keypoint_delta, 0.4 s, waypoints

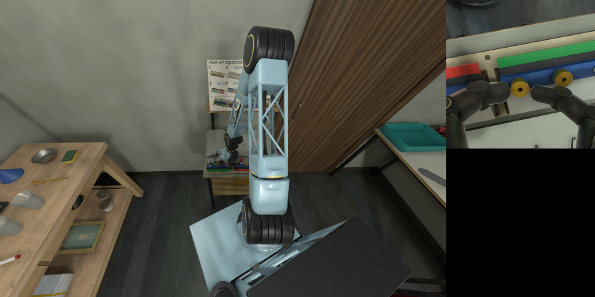R 28 888 571, -11 99 2, -98 -11 19, 24, tips 0 -25 158, 30 125 157, 0 22 160, -30 125 157. Camera 936, 0 78 63, 100 0 0

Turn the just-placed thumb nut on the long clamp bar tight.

R500500510493500509511500452t500504499i500500500m500497500r500500500
